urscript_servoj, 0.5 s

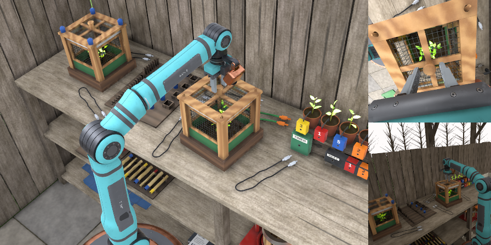R joints 8 -3 83 0 101 86, 601 -75 1156, 0 0 -100, 100 -8 0, 46. Base. Camera -481 -971 2298, 51 52 -69, 66 -75 -9
servoj([0.1385, -0.0549, 1.4402, 0.0003, 1.7553, 1.5082])
rq_move(149)
set_base([0.000, 0.000, 0.0000])

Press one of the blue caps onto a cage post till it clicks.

servoj([0.0037, -0.0605, 1.3667, 0.0005, 1.8356, 1.6430])
set_base([0.000, 0.000, 0.0001])
